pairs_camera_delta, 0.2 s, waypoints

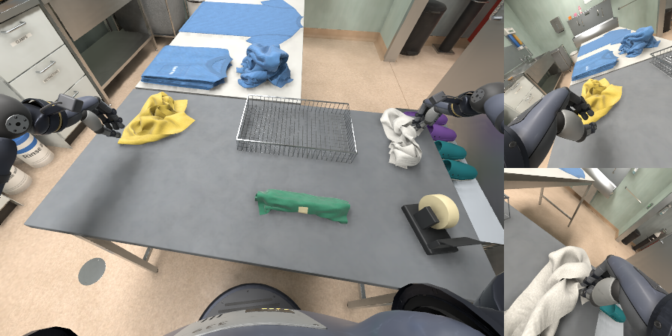R 562 -145 727, -4 55 83, 12 -82 55, 0, tips 14 38 125, 21 50 126, 2 48 125, -13 47 122, -27 49 109. L -351 -101 551, 24 40 89, 10 90 -43, 12, tips 15 -34 124, 21 -60 126, 4 -60 125, -13 -61 121, -27 -63 109. Base. Head -6 54. Camera 1371, 0 -58 -81

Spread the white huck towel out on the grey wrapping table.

R: position x=-2 y=-5 z=-9 rotation rx=+0.8 ry=+0.5 rz=-0.2 grip=+1 thumb thumb_x=+5 thumb_y=+36 thumb_z=-19 index index_x=-3 index_y=-21 index_z=-10 middle middle_x=+3 middle_y=-9 middle_z=-5 ring ring_x=+0 ring_y=+1 ring_z=+0 little little_x=+0 little_y=+0 little_z=+0 | L: position x=+0 y=+0 z=+0 rotation rx=+0.0 ry=-0.1 rz=-0.1 grip=+1 thumb thumb_x=+0 thumb_y=+1 thumb_z=+0 index index_x=+0 index_y=+0 index_z=+0 middle middle_x=+0 middle_y=+0 middle_z=+0 ring ring_x=+0 ring_y=-1 ring_z=+0 little little_x=+0 little_y=+0 little_z=+0 | base forward=+0 left=+0 turn_left=+0.0 | head pan=-0.2 tilt=+0.0
